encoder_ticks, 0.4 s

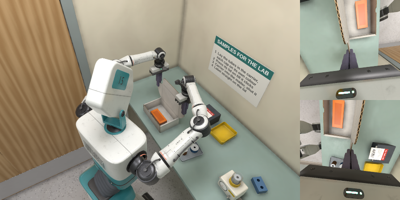R joints 109 11 -102 65 -70 91 -23, 541 -55 170, 0 0 -100, 97 -26 0, 2. L joints 113 18 -126 44 -55 88 -87, 621 245 171, 0 0 -100, -97 26 0, 2. Torso joints 316. Base. Camera -240 -553 1196, 49 50 -71, 72 -70 0
3290,2170,890,2786,1254,3083,1789,2,3335,2254,619,2544,1423,3052,1055,2,316,0,0,2048

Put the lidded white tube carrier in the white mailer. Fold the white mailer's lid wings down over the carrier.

3292,2170,889,2791,1257,3082,1821,0,3341,2261,616,2561,1424,3047,1090,0,316,0,0,2048
